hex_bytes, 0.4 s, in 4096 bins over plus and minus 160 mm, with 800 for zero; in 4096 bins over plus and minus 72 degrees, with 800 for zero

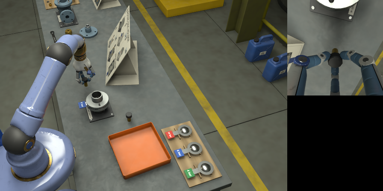R -319 1119 1169, 0 100 -1, -100 0 -5, 26, tips 0 -20 146, 18 10 146, -19 10 147. Base. Camera 1222, 0 73 68, 100 0 0

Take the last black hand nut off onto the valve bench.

7288AFA2C7FF808BBBEC5800800800800800800800800800800800800
